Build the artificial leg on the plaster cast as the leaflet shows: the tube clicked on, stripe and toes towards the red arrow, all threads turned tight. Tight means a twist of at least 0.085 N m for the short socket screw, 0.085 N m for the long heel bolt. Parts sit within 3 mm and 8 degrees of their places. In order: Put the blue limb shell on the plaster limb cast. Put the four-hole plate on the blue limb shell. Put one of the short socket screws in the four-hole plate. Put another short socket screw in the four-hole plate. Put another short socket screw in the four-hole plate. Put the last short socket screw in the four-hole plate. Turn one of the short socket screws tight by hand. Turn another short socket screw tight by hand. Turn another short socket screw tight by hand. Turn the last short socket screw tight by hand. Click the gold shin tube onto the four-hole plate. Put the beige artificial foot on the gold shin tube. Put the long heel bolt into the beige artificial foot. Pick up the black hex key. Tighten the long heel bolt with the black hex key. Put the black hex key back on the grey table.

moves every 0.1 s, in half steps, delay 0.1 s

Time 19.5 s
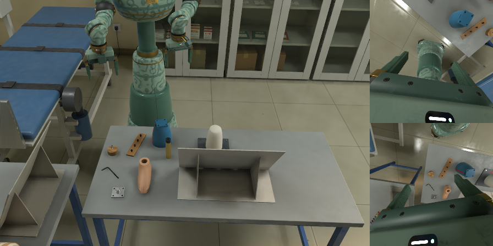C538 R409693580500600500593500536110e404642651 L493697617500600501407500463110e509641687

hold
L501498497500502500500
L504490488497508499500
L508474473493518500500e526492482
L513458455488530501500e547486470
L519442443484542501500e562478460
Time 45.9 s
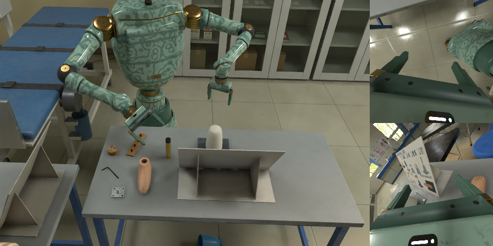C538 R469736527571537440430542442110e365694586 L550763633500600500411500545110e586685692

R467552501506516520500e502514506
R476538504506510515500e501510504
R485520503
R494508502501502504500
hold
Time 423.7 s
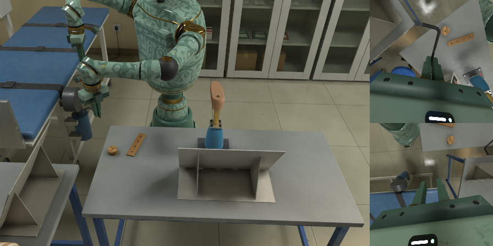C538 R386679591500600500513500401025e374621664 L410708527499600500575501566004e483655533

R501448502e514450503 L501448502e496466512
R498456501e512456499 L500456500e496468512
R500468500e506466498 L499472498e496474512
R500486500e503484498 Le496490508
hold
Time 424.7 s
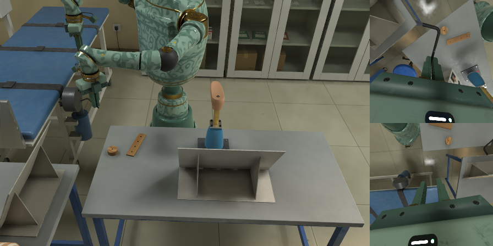C538 R386668591500600500513500401025e377609664 L410697527499600500575501566004e482647537

B499503513
B498504523
B497506533
R504498502 B496508542
B495510550
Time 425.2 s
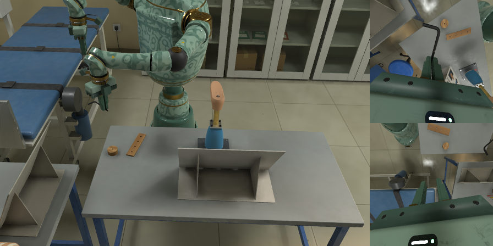C538 R394668583500600500521500402025e379609657 L423697521499600500570501572004e492647536

B494511558
B493512565
B493514571
B493515576
B492515580
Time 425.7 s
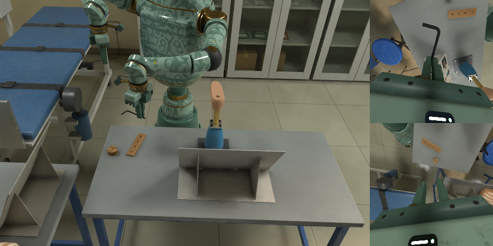C538 R421668562500600500542500409025e389609632 L463697509499600499552501586004e525647538

B491515583
B491516585
B491516586
B492516584
L499498503502500499500 B492516582
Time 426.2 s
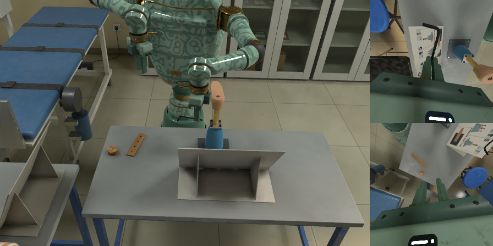C538 R463668545500600500568500426025e411609603 L519697507499600499524501597004e569647554

B492515579
B492514575
B493513570
B494512563
B495511556
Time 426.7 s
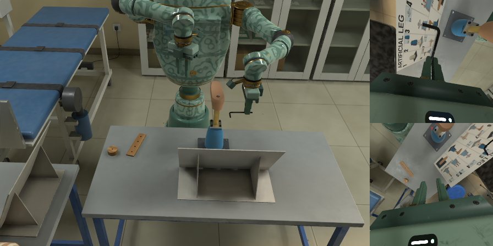C538 R503668542500600500585500447025e438609582 L568697520500600500496500600004e603647579

B496509548
B496508540
L498498501 B497506531
B498504521
B499502511
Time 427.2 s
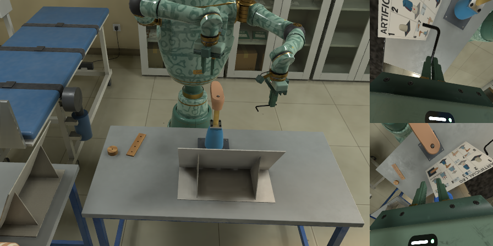C538 R525668544500600500592500461025e457609574 L593697533500600500482500598004e620647598

hold
hold
hold
hold
R501498502500500500504 L498498501
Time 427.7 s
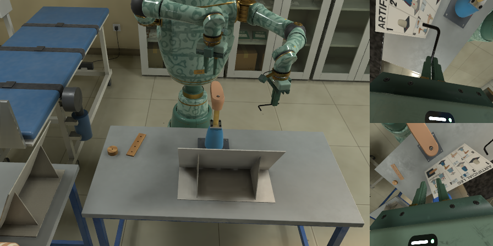C538 R527668544500600500592500462025e459609573 L594697534500600500480500598004e622647600

R503494498501496494500 L488492503499500506500
R507490496501490487500 L473486506497500514500
R515488490500482476500 L453476513496502527500
R523488484500474464500 L434468516494502538500
R528492481500468454500 L426466516493502546500
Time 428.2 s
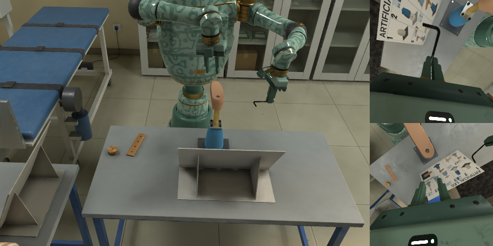C538 R529666543513599501595488470029e456611572 L587694535487599498481500598004e623647601

R531498481498466451500 L425470515492502552500
R530504484494468448500 L427472513491502554500
R531508486491468448500 L428474515490502553500
R530514487491470451500 L428482515490502550500
R528518488488474455500 L430492514493502543500
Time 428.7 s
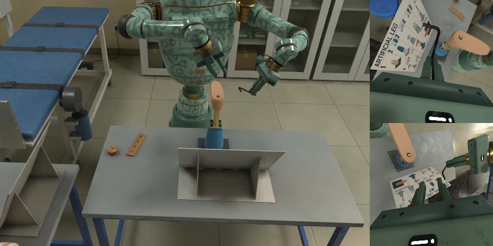C538 R538666538553584509585447499029e445628567 L568687539446584491483500598004e629654606

R522516493491482465500 L447500507494500531500
R515512497493490478500 L466502504496500519500
R507506500497496488500 L483502504
R503502501499498496500
hold
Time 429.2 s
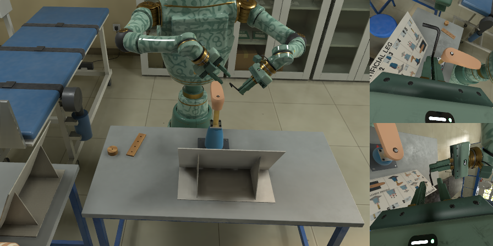C538 R542670537570571512570429512029e441642566 L558687540430571488483500599004e629663609

hold
R499498503
hold
hold
L501500502
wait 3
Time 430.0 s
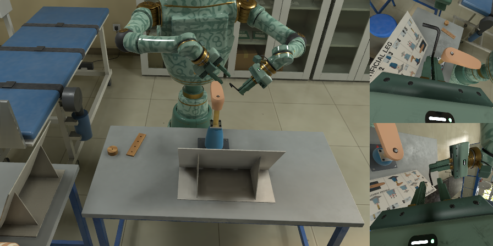C538 R542670537570571512570429512029e441642566 L558687540430571488483500599004e629663609

R505504504
R509510506
R515520512
R520528515500500500492
R526532514
R527530511
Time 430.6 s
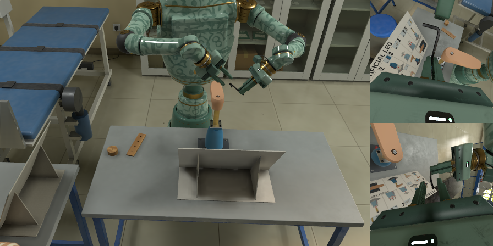C538 R545673539570571512570429512021e442644566 L558687540430571488483500599004e629663609

R527528508
R526526506
R519520504
R511514502
R507506503
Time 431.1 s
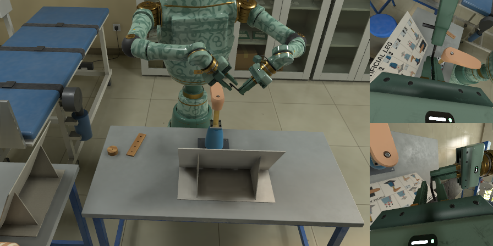C538 R552680541570571512570429512021e447648565 L558687540430571488483500599004e629663609

hold
hold
R498498501500500500478
hold
hold
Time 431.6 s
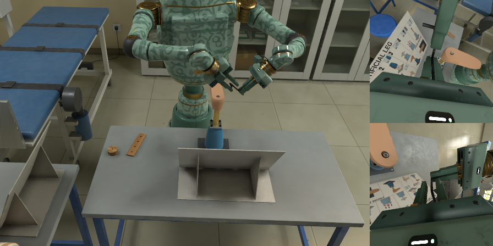C538 R553681541570571512570429512019e448648565 L558687540430571488483500599004e629663609

hold
hold
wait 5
R501498502 L501498502500500500526
hold
hold
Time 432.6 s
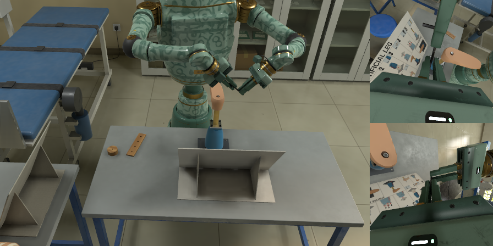C538 R553681541570570512569429512004e448649565 L558687540430571488483500599025e629663609

hold
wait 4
L504494502
R498500501 L511486502
L523476506
L538466510499502498500
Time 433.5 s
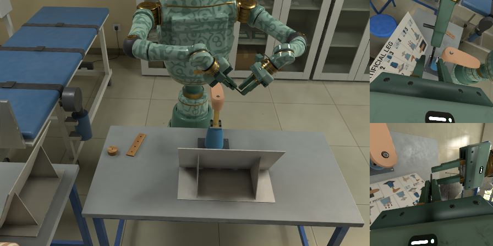C538 R553681541570571512570429512004e448648565 L560685540430571488483500599030e630662609

R499496503493494500500 L543470514499514491540
R496492505482484502500 L541490518496532481500
R490488510466466504500 L527516522495550472500
R484486516450446508500 L514534524495564465500
R483488521436430509500 L504536519498562465500
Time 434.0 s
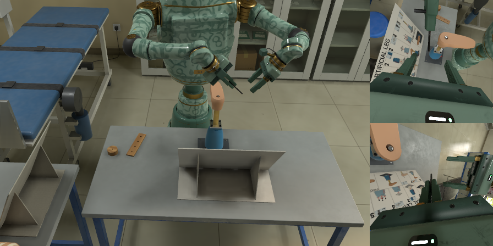C538 R551680542567574512566434536004e448648565 L569683545440580503509503600070e630656609

R485494525432420510500 L495530513499548474500
R487500523433416512500 L494520509500530486500
R490504524436412512500
R491504523440410512500e516492499
R491506523443408512500
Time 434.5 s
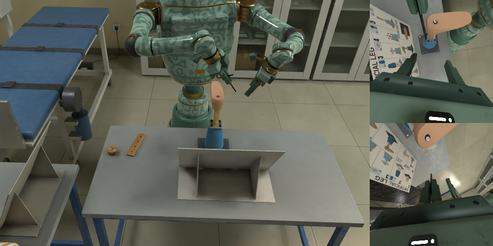C538 R548679548553585509516480597004e450647565 L569689547456588518539500592070e623654601

R490506521446406513500
R489506520450404515500
R491506518452402515500
R491506518457400515500
R492508520461400514500
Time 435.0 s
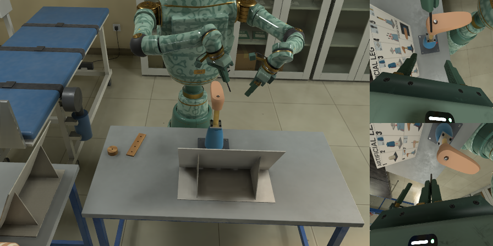C538 R545681553535593507435519573004e456646565 L569689547456588518539500592070e623654601

R492508520466400514500
R491510518470400516500
R489510520472400516500
R490510521477398516500
R490512524480398516500
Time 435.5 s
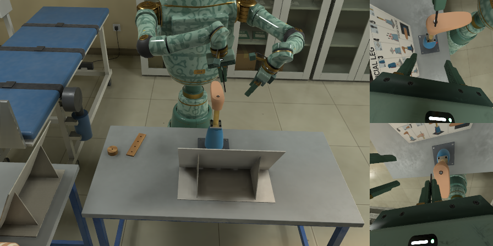C538 R543683557518598504403518487004e462648565 L569689547456588518539500592070e623654601

R490516524484400518500
R490522521488402518500e528522505
R492522517493416514500e525524505
R495518511495440511500e518518505
R497510507497466507500e509508503 L498498501
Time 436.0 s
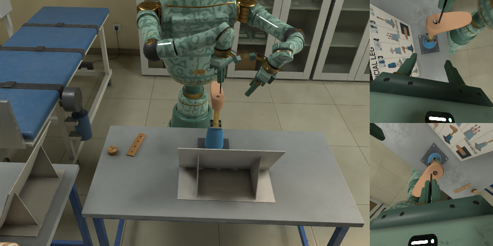C538 R540688562502600501444502417004e469652566 L569689547456588518539500592070e623654601

R498502504499486503500e506504501
R498500501
hold
hold
R499498498
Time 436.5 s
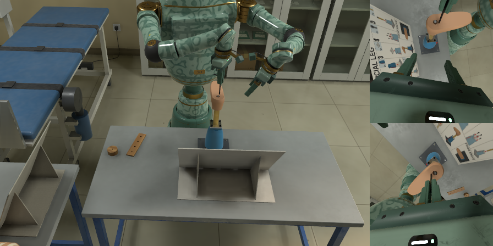C538 R540689562500600500453500412004e470654566 L569689547456588518539500592070e623654601

R497498495
R493496490
R492496488
R493496490
R496496493
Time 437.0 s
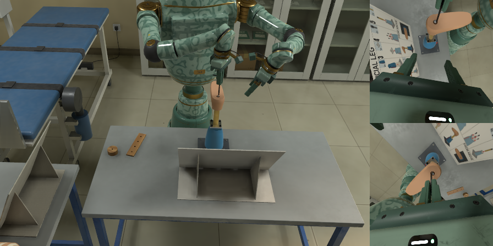C538 R539688560500600500453501412004e469654566 L569689547456588518539500592070e623654601

hold
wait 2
R498500501
R498502501
hold
hold
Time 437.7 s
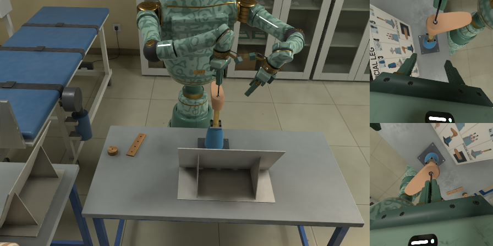C538 R538689559500600500453500412004e469654566 L569689547456588518539500592070e623654601

R501502502
R500506500
R498510501
R498508501
R498508501
R500508500500504500500
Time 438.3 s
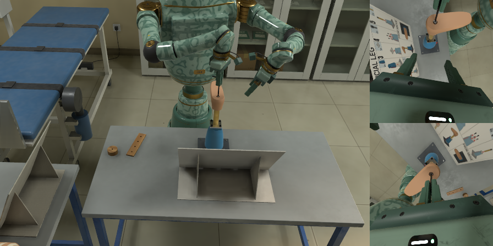C538 R538689559501600500453500412004e469655566 L569689547456588518539500592070e623654601

R500506500501530502500
R500504500501560502500
R500502500500588500500
R500502500500606500500
R500500500500614500500e491464497
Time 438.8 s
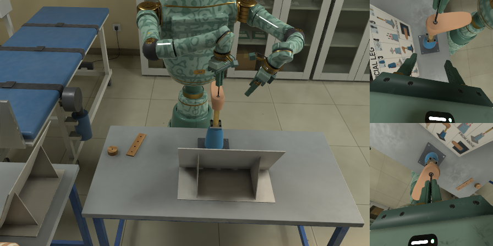C538 R539690559500600501424500436004e468651566 L569689547456588518539500592070e623654601

R500500500500616500500
R500500500500616500500
R500500500500616500500
R502500499500614500500
R502500499500614500500
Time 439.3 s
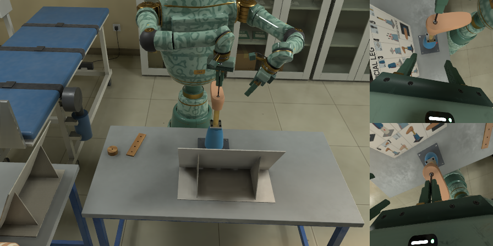C538 R539690560500600501406500533004e466640565 L569689547456588518539500592070e623654601

R502498499500614500500
R502498499499616498500
R502498499499616498500
R500498500501616497500
R500498500502614499500
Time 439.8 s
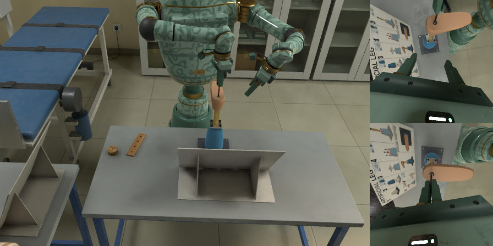C538 R539691559500600500481500598004e466629567 L569689547456588518539500592070e623654601

R500498500502614499500
R502498499502614499500
R502496499501614497500
R500496500499616498500
R501496502500612500500
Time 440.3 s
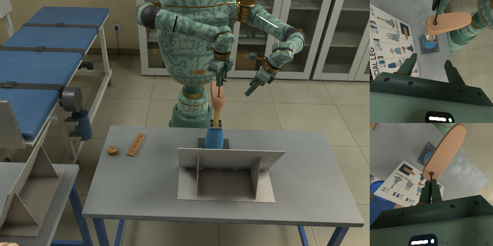C538 R539691559500600500575500566004e468618570 L569689547456588518539500592070e623654601

R501496502502598499500
R501496502501578497500
R500496500499546498500
R498496501500518500500
hold
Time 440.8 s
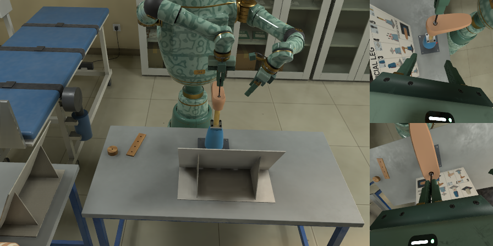C538 R539691559500600500600500495004e471610574 L569689547456588518539500592070e623654601

R500498500
hold
hold
R501500502
R499502503
hold
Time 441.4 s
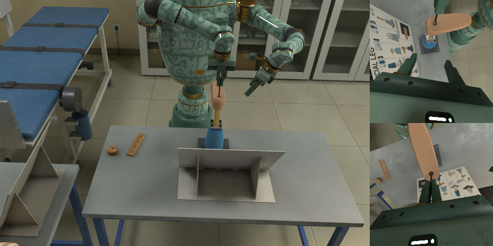C538 R539691559500600500600500493004e472610574 L569689547456588518539500592070e623654601

R500504500
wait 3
R500502500
R500504500
R500506500
hold
R500508500
hold
